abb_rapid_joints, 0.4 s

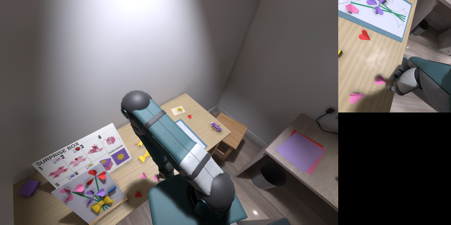R joints -32 61 144 -25 127, 246 138 61, 5 60 -80, -6 -79 -60, 2, tips 15 34 124, 16 59 125, 6 43 74. Torso joints 818. Base. Camera 13 152 962, 61 -17 -78, -28 -96 0
MoveAbsJ [-32.1,60.8,144.4,-25.5,126.8], vmax, fine, tool0;
g_MoveTo 1.9;
Set_thumb [14.6,34.4,124.5];
Set_index [15.6,59.3,125.4];
Set_middle [6.3,43.3,74.2];
Set_torso [817.9];
Set_base [0.0,0.0,0.0];

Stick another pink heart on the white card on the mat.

MoveAbsJ [-29.0,64.2,138.8,-23.2,121.7], vmax, fine, tool0;
g_MoveTo 2.2;
Set_thumb [14.7,34.3,124.5];
Set_index [15.5,60.1,125.3];
Set_middle [6.1,43.7,74.0];
